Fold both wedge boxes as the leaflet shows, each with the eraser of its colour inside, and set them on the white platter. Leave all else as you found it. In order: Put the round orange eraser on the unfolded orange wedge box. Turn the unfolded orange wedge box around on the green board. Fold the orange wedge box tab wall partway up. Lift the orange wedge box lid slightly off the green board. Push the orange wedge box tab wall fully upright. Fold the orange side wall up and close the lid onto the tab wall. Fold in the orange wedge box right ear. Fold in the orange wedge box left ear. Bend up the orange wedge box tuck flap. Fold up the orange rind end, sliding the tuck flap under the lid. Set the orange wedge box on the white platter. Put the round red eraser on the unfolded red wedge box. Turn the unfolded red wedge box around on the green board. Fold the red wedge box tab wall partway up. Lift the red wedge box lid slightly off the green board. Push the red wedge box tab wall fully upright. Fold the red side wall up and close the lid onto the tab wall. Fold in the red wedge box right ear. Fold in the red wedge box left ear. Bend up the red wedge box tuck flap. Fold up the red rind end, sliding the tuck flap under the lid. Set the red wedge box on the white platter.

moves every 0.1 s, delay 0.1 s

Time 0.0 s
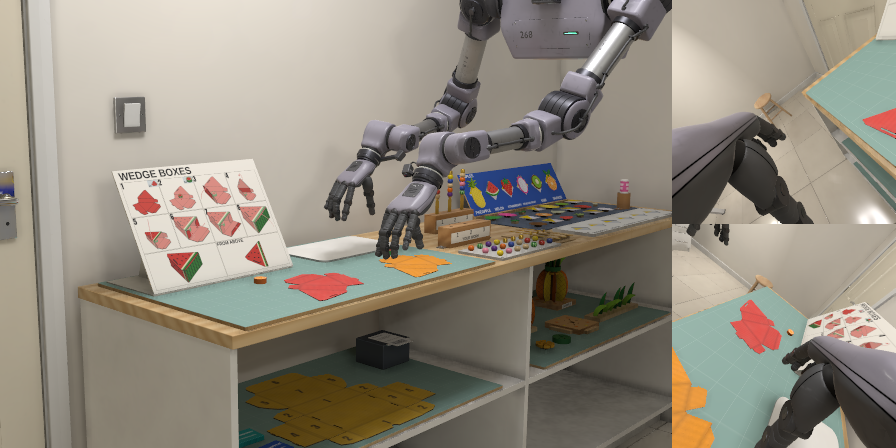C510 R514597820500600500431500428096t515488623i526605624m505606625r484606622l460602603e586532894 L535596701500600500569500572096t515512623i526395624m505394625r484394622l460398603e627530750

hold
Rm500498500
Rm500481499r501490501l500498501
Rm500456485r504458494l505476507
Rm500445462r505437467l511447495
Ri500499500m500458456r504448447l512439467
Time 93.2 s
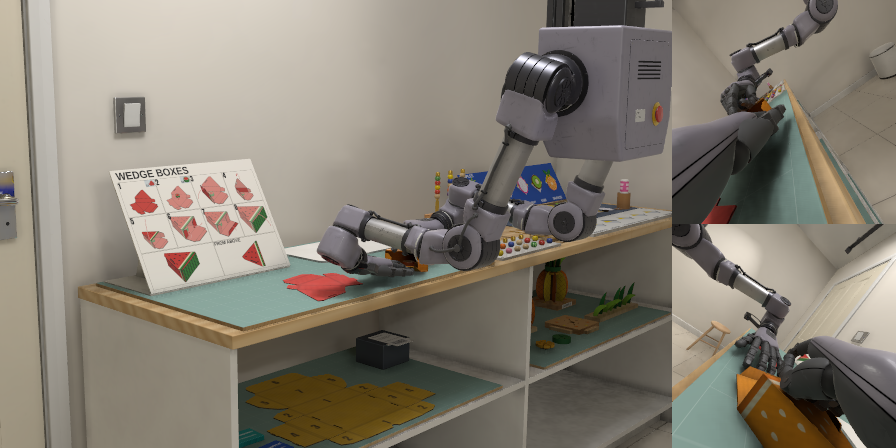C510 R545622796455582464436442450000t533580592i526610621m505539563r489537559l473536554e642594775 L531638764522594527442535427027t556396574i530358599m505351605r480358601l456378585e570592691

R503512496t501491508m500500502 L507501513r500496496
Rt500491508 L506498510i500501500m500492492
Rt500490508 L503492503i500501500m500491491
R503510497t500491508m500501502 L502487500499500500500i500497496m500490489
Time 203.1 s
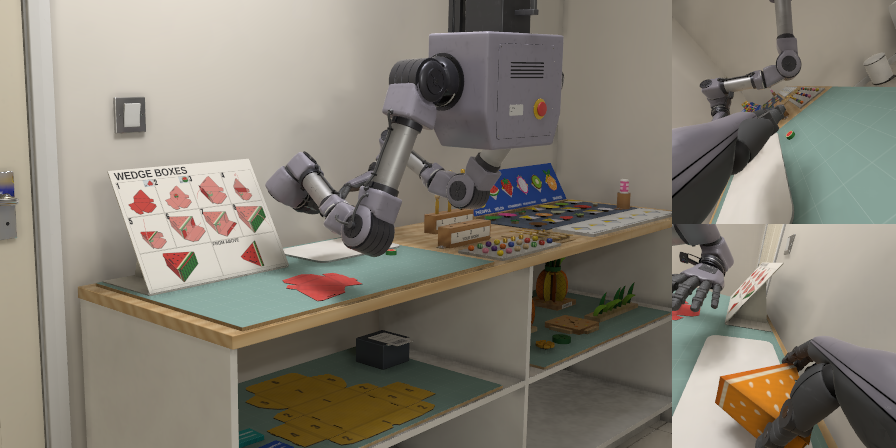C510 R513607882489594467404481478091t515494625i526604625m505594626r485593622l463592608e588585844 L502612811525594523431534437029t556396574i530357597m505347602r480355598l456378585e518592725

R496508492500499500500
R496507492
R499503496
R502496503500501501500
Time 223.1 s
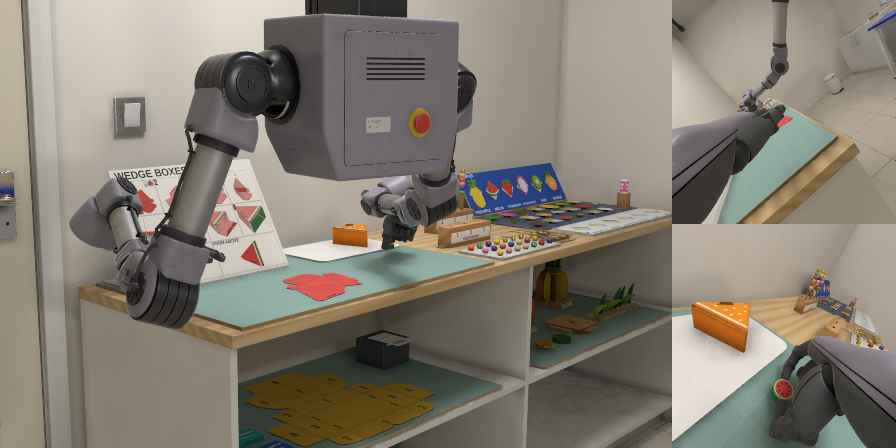C510 R535623840477596517542494591014t515526608i523566609m505544563r488542556l472540551e553575730 L427612674527594521426534442029t556396574i530357597m505347602r480355598l456378585e435592586

R487498476499480500500
R486498476500479501500
R487499476500480501500
R488498475500480501500
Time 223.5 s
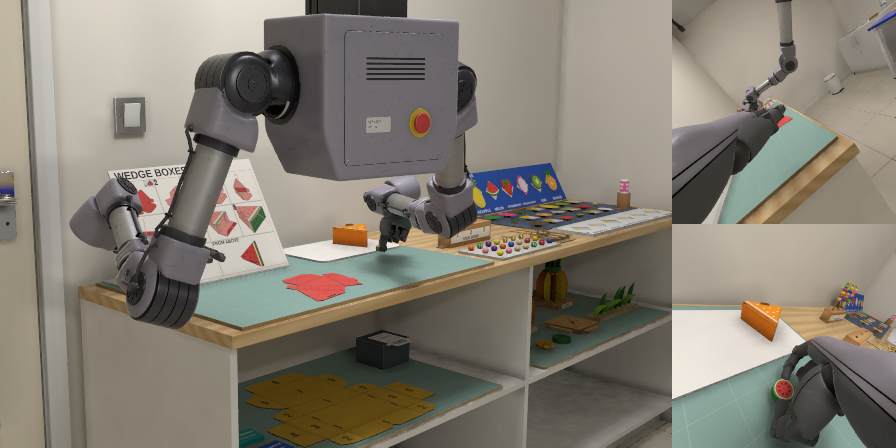C510 R530623829474596509515494599014t515527608i523566609m505545563r488542556l472540551e563580723 L427612674527594521426534442029t556396574i530357597m505347602r480355598l456378585e435592586

R487498475499480500500
R487498477499480500500
R486498477500480501500
R487498476500480501500
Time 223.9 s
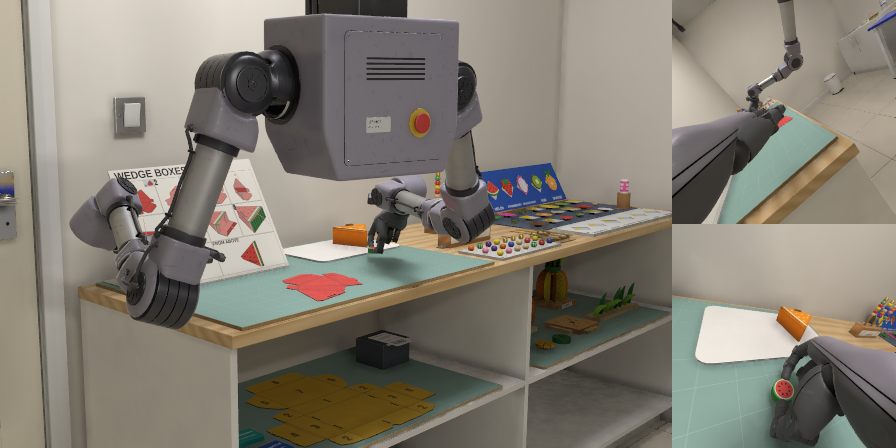C510 R524622817472596500482494598014t515527608i523566609m505545563r488542556l472540551e573582717 L427612674527594521426534442029t556396574i530357597m505347602r480355598l456378585e435592586

R488498476499480500500
R487498477499480500500
R486498476500480501500
R486498476500480501500
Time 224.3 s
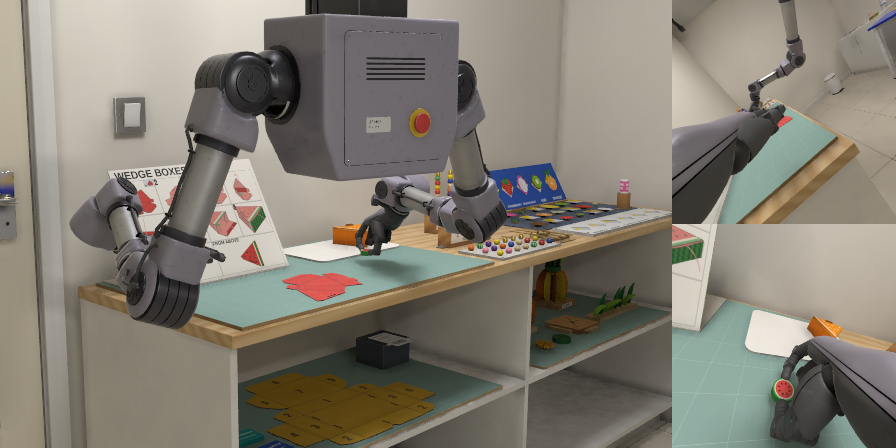C510 R519621808473596493458495591014t515527608i523566609m505545563r488542556l472540551e577581716 L427612674527594521426534442029t556396574i530357597m505347602r480355598l456378585e435592586

R487499476499481500500
R487498477499481500500
R487497477499480500500
R487498476500480501500
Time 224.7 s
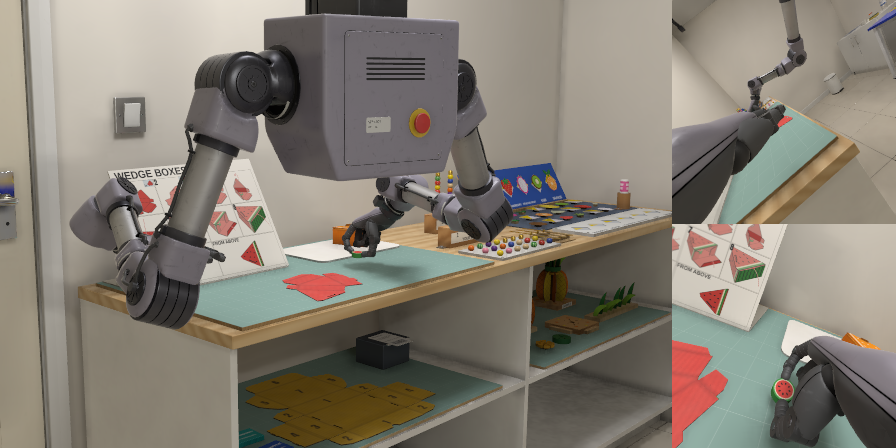C510 R513620796477596485432495573014t515527608i523566609m505545563r488542556l472540551e580581715 L427612674527594521426534442029t556396574i530357597m505347602r480355598l456378585e435592586

R486498475500480501500
R486499475499480500500
R486498476499480500500
R486498477499480500500t502505498r500501499
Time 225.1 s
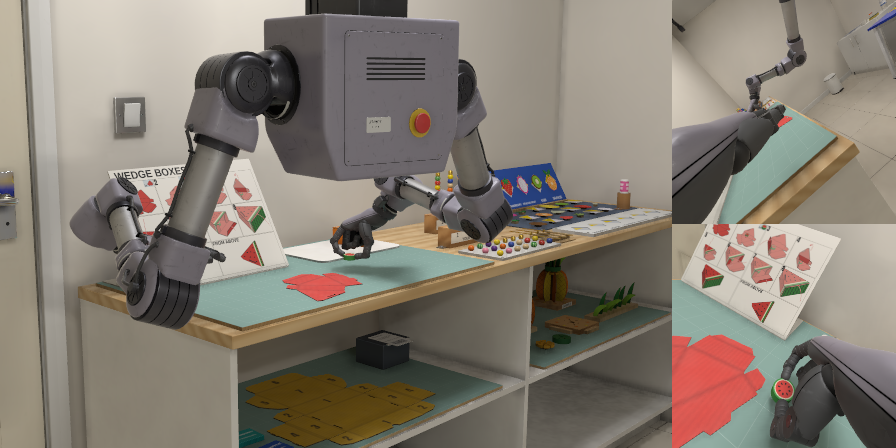C510 R508620785482596479414495550014t515527608i523566609m505545563r488542556l472540551e579581715 L427612674527594521426534442029t556396574i530357597m505347602r480355598l456378585e436592586

R486498476500480500500
R486498475500480500500
R486498475499481500500
R486498475499481500500
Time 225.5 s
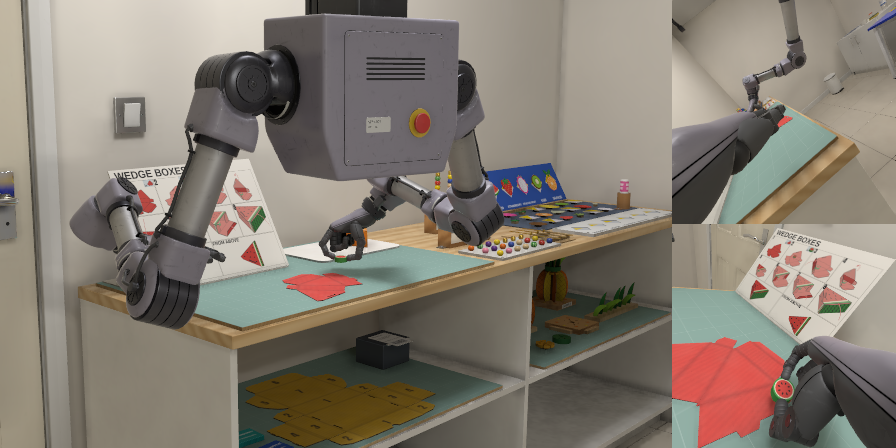C510 R502619774489596475403495523014t516527608i523566609m505545563r488543555l472540551e573583714 L427612674527594521426534442029t556396574i530357597m505347602r480355598l456378585e436592586

R486498476500481500500
R487498476500481500500
R487498477499481500500
R489498481499485500500
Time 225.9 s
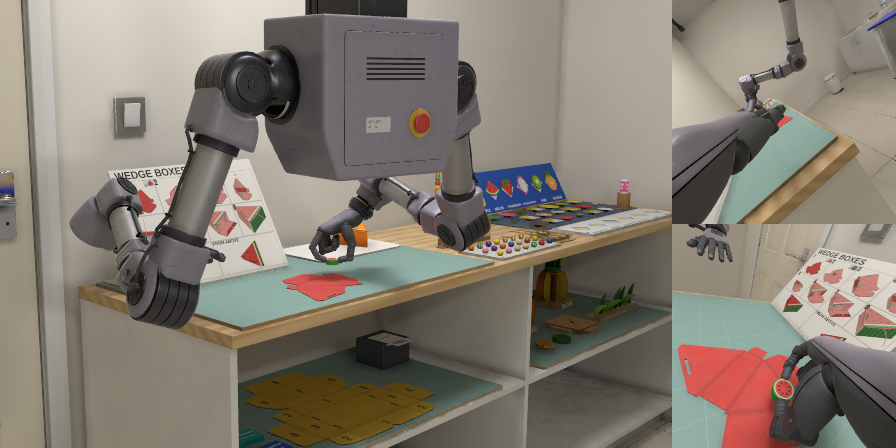C510 R498618765495596473400495499014t516527608i523566609m505545563r488543555l472540551e568585714 L427612674527594521426534442029t556396574i530357597m505347602r480355598l456378585e436592586

R492499487499490500500
R497499493500495500500
R499499498500498500500
hold
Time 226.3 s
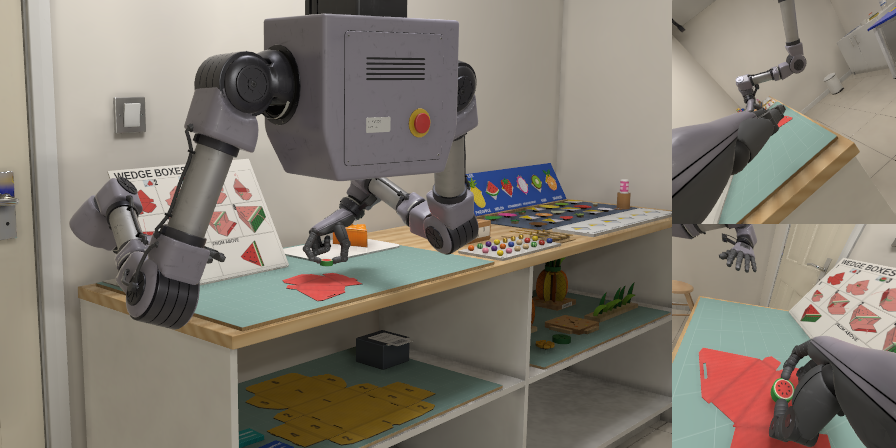C510 R495618760499596472401495486014t516527608i523566609m505545563r488543555l472540551e562587713 L427612674527594521426534442029t556396574i530357597m505347602r480355598l456378585e436592586

hold
R499507499
R498514498
R497518496
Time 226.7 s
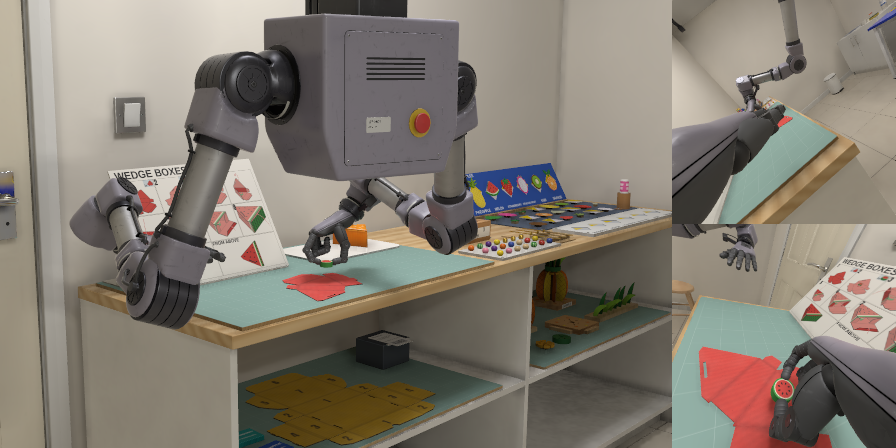C510 R495619760499596472401495486014t516527608i523566609m505545563r488543555l472540551e561587712 L427612674527594521426534442029t556396574i530357597m505347602r480355598l456378585e435592586

R496517496
R497514498
R499511499
R500508499
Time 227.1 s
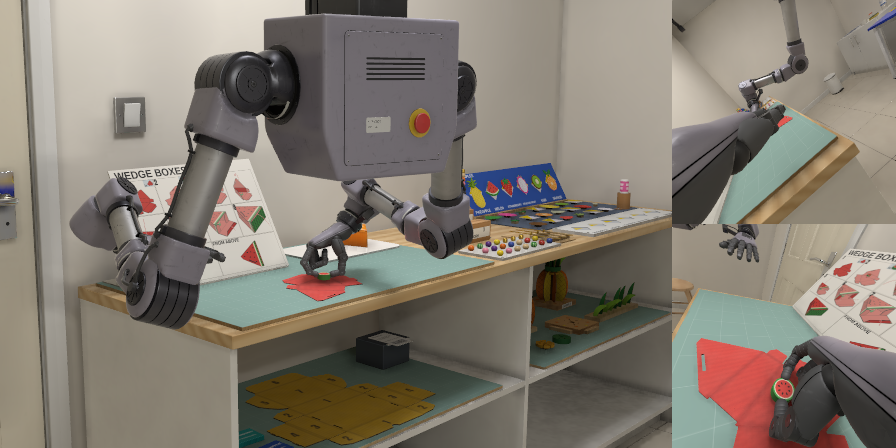C510 R494627759499596472401495486014t516527608i523566609m505545563r488543555l472540551e559589710 L427612674527594521426534442029t556396574i530357597m505347602r480355598l456378585e436592586

R500507499t501503499i500496498
Rt500501500i500499500
Rt500499500i500501500
hold
